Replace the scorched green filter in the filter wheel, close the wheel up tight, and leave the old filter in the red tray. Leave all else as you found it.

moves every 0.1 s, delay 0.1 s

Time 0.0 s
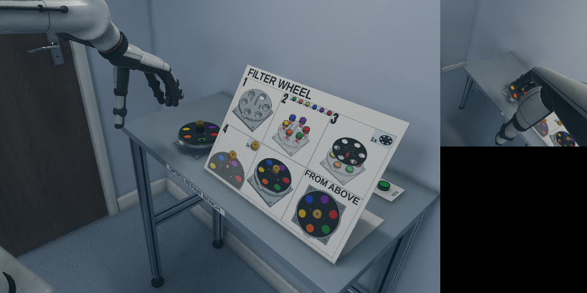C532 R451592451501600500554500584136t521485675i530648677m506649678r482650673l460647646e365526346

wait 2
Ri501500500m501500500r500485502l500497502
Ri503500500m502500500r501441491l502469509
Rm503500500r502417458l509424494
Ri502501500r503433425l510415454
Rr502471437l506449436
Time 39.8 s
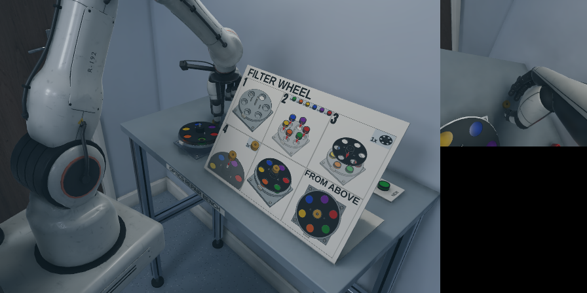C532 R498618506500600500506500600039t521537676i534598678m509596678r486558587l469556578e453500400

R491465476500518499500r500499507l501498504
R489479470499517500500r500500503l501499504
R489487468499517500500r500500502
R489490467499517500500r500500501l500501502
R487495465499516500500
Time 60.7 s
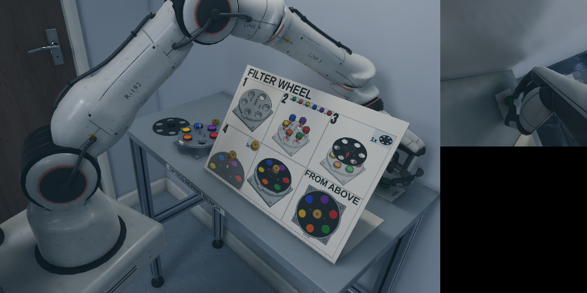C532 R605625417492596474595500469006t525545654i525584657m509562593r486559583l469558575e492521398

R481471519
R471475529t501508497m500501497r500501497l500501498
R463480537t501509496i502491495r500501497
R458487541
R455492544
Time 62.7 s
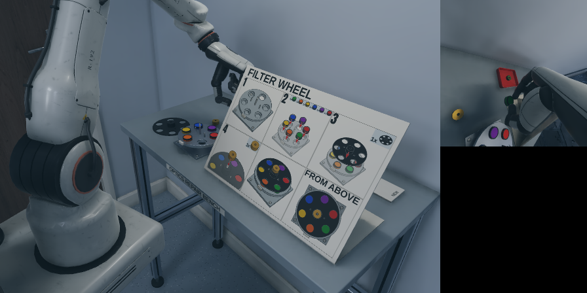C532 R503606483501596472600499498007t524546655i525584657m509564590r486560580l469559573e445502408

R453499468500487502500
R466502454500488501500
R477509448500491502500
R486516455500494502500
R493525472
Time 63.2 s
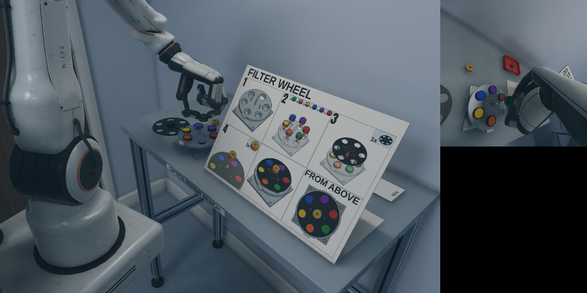C532 R488611461505596473599499516007t524546655i525584657m509564590r486560580l469559573e436493384

R497529489
R500525498t501508496i501493496m500500499r500501499l501500499
R501516500t501507497i501493497
R500508499
R500502499
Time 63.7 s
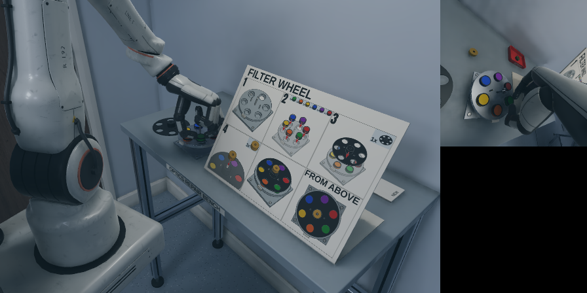C532 R488621460504596473599500516007t525546655i525584657m509564589r486561579l469559572e437494388

Rt500504498i501496498
Rm500500501r500500501l500500501
Rm500500502
Rl501499501
R501500498
R502500498
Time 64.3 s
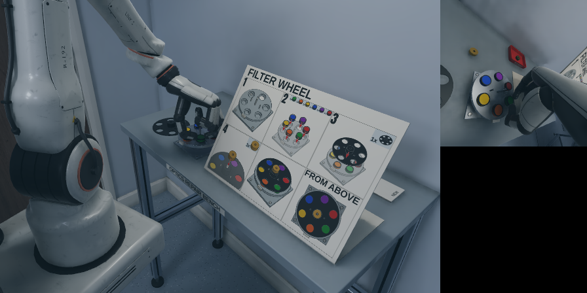C532 R488621460504596473599500516007t525546655i525584657m509564591r486561580l469559573e437494388

hold
hold
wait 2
R501500498
R502500498
R502500498
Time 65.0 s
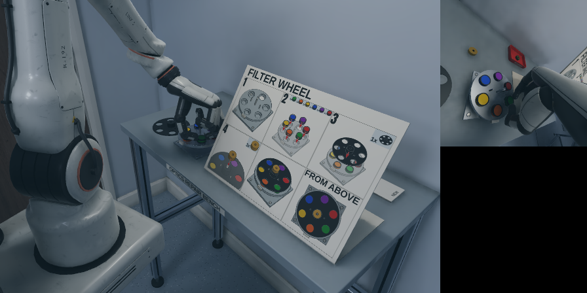C532 R489621459504596473599500516007t525546655i525584657m509564591r486561580l469559573e437494388

R501501499
R500503499
R500503499
R500503499
R500502499
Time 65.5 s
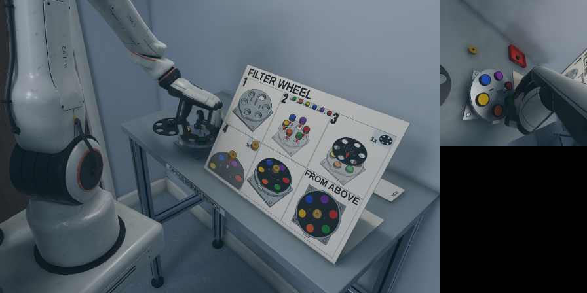C532 R489623459504596473599500516007t525545655i525584657m509564591r486561580l469559573e437494389

R500502499
R500499499i501495498
Rt501505498m500500499
Rl500501499
Rr499500499
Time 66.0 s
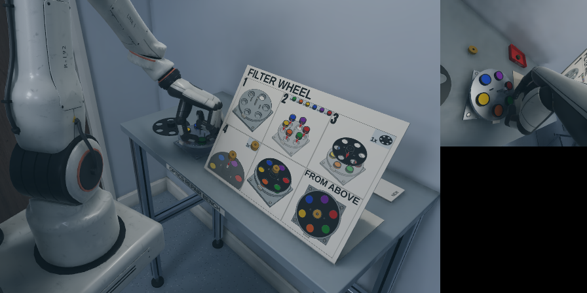C532 R489623459504596473599500516007t525545655i526584657m509564590r486561580l469559573e437494389

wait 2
R500500500t500503499i500498499
Rt499500500i500499500r501500500
R500500499t500499500i500501500
R500499499t500498500i500502500
Rt501497500i500503500
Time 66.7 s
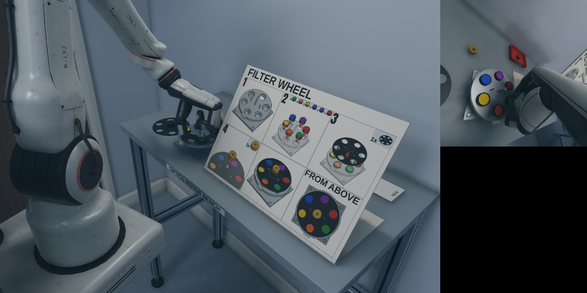C532 R489623459504596473599500516008t524544655i525585657m509564590r486561580l469560572e437494389

R500496499t500496500i499506500m500499502r499499502l500499502
R500488499t500495500i499508500m500499508r500496504
R500479500500499500500t499497500m500499508r500498508l501497507
R500469501501495500500t500499500m500500509r500499506l501499504
R499463504503491501500m500499508r500500504l501498507
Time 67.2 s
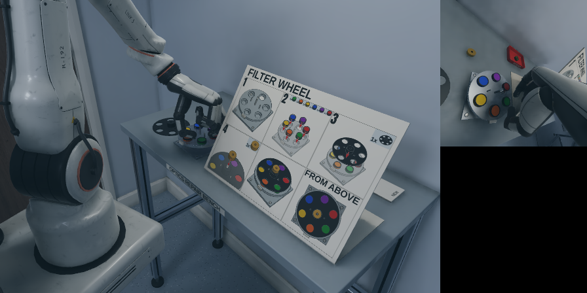C532 R489616459505596473598500517017t524539655i524593657m509562598r486558586l469557577e435493382

R497472512504489501500r500500503l501499506
R495486520504488501500r500500503l501498504
R496496515502493501500r500500503l501500502
R499499506501498501500m500501501r500500503
Rl500500501
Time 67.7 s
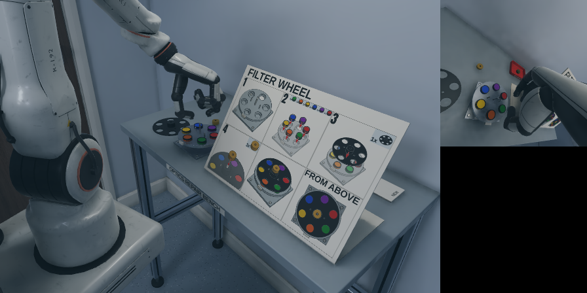C532 R487607466507597479594500534017t524539655i524594657m509561605r486557591l470555584e434492376

R501500499501500500500r500500502
hold
R500499499
R500499499
Rt500497505i499506507m499500506
Rt500482517i499522518m498505529
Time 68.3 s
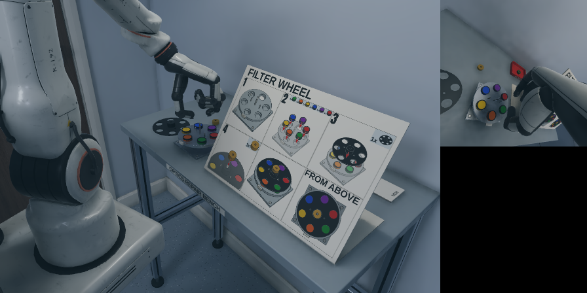C532 R487607466507598480594500534017t524539655i524594657m509562606r486557594l470555585e434492376

Rt500461521i503539520m497537560
Rt498455513i505542510m499571561
Rt498468503i507524502m500570536
Rt498485499i507512499m503548509
Rt499493499i505505499m502522500
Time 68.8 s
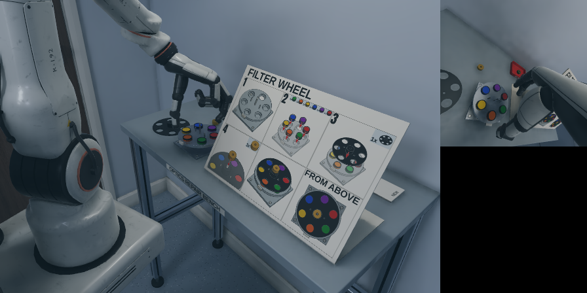C532 R487607466507598480594500534129t523489676i530645678m507634678r486557594l470555585e434492376

Rt499497499
R500499500t499505501i501498501m500497500
R495495503501498500500t500512501i500493500m500489500
R488491507501496501500t500514501i500489500m500488500
R478491513502493501500i500490499m500488500
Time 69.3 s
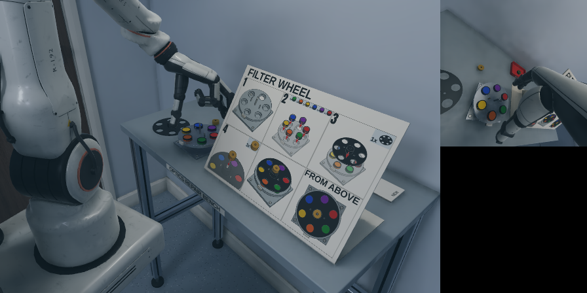C532 R486605468508598481593500536126t521492676i533640679m509640678r486557594l470555585e434492375

R470495520503490502500i500490499m500488500
R467498525504487502500i500488500m500488500
R468499530505485503500t500502498i500487500m500488500
R472500534506484504500t500508499i500486500m500488500
R477501538506483505500t500512500i500487500m500488500
